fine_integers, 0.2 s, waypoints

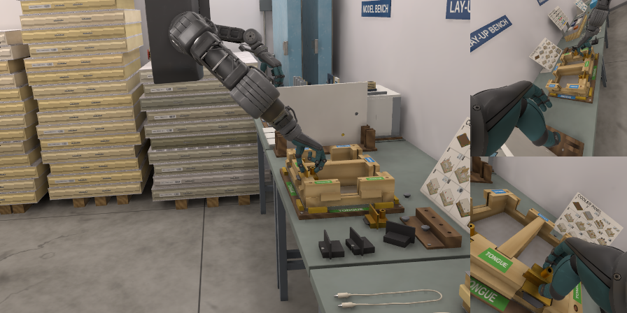R 411 -208 127, 1 1 -100, 99 -11 1, 29, tips 15 21 124, 24 65 126, 6 65 125, -10 43 56. L 412 334 345, 0 0 -100, -64 77 0, 53, tips 15 -13 124, 23 -80 125, 6 -81 126, -10 -40 66. Base. Camera -64 -1671 657, 14 94 -30, 98 -16 -6
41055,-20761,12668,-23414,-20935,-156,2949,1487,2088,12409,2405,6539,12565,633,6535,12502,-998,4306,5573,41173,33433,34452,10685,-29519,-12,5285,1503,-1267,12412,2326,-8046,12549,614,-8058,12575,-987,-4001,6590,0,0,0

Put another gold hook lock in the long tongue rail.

41066,-20771,10666,-23473,-20974,-188,1494,1667,4040,11924,2232,5433,12167,628,5635,12129,-994,4235,5627,41171,33432,34454,10685,-29519,-10,5243,1518,-1234,12414,2329,-8028,12548,616,-8042,12573,-987,-4001,6600,5,-9,0
